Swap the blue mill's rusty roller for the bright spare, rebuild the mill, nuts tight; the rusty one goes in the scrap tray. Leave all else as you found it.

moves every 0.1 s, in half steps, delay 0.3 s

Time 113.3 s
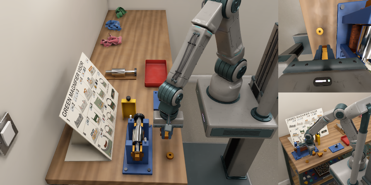C540 R525693401500600500400500503016e568569445

R500510500
hold
hold
R500502500500500500515
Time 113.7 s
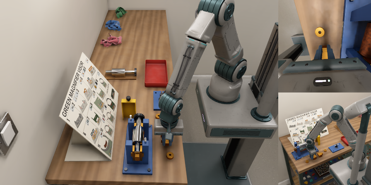C540 R526703402500600500400500503016e562573440

hold
hold
hold
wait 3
R501500502
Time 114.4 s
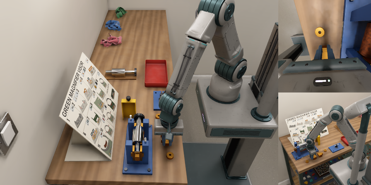C540 R526703402500600500400500503024e562573440

R501488502
R500468500
R500436500
R500408500
R498390501
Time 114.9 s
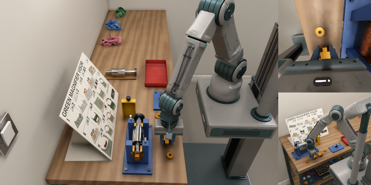C540 R526702402500600500400500503031e562573441

R501386502
R473398496500500500532
R426416488
R387444483e457522480
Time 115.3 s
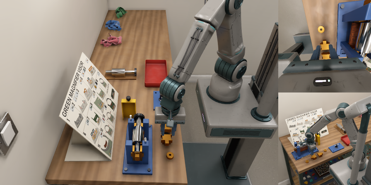C540 R526684402500600500400500503031e570567448

R377472482
R394502483
R417532489
R447554491
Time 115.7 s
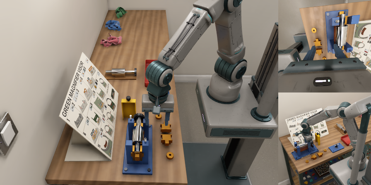C540 R514669400500600500400500503063e571566451

R476562496
R494558499
R501550502
R500534500
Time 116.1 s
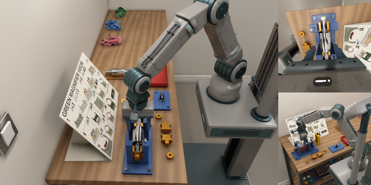C540 R497674397501600500400501503063e558573445

hold
R500502500500500500460
R501500502500500500460
R500500500500500500460
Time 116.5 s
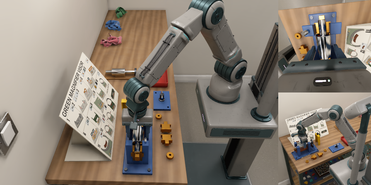C540 R496684397500600500400500503063e554576443

R500500500500500500490
R500500500500500500490
R500500500500500500490
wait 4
R500480500
R500458500
R500424500
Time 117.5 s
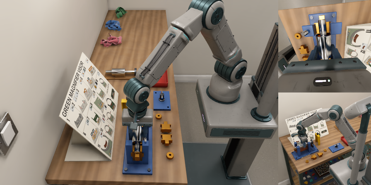C540 R496684397500600500400500503044e554577442

R501396502
R501392502
R501404509
R507426548
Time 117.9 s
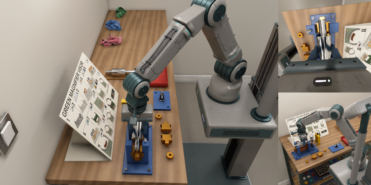C540 R496676397501600500400501503044e556575444

R510446593
R513466624
R514484626
R515502619
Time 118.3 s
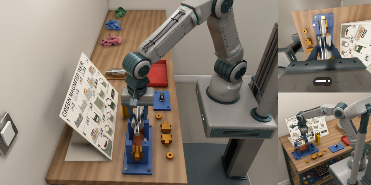C540 R497659402500600500400500503044e563570449

R514514617
R514526617
R511536614
R512552604
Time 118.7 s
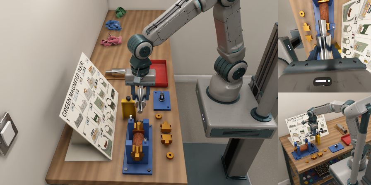C540 R499659427500600500400500503044e572564460

R511564598
R512578585
R508588571
R506598553e438524497
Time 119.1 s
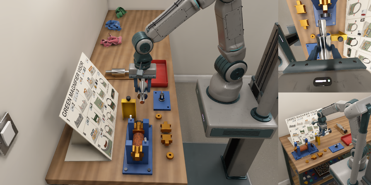C540 R501668449500600500400500503044e574562466

R504604540
R505596523
R503580512
R501550502
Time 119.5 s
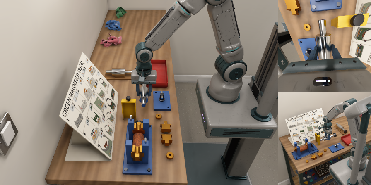C540 R503685461500600499400500503044e566565468

R500526500
R502506499
hold
hold
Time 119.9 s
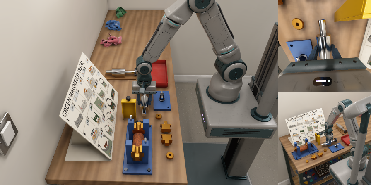C540 R503704464500600500400500503044e553571467

R502504499500500500519
hold
hold
hold
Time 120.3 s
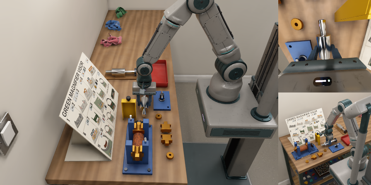C540 R503704464500600500400500503044e552572467

R501496502
R501476502
R500452500
R500420500
